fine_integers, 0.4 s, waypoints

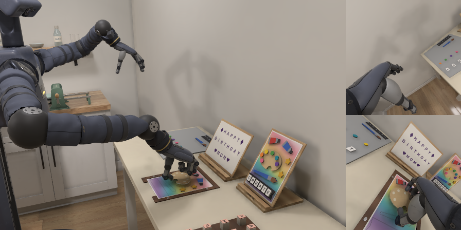R 534 -432 10, 0 0 -100, 100 5 0, 33, tips 16 14 109, 16 79 109, 6 45 63, -10 43 57, -22 42 52. L 498 168 280, 0 0 -100, -100 0 0, 96, tips 15 12 123, 21 -106 124, 4 -106 125, -13 -107 122, -28 -104 102. Camera 254 -1282 495, 28 91 -29, 95 -30 -4
53433,-43188,1011,21678,22705,27,3304,1574,1413,10917,1565,7911,10882,603,4523,6310,-1043,4259,5679,-2196,4162,5152,49807,16769,28000,22213,-22209,-8,9600,1510,1199,12309,2107,-10568,12423,400,-10622,12529,-1252,-10688,12155,-2813,-10440,10220

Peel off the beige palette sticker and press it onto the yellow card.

53509,-43167,381,21682,22692,18,1768,1573,2108,10776,1675,7212,10730,601,4526,6302,-1013,4240,5730,-2150,4126,5219,49813,16784,27997,22213,-22213,-11,9600,1510,1199,12309,2107,-10568,12423,400,-10622,12529,-1252,-10688,12155,-2813,-10440,10220
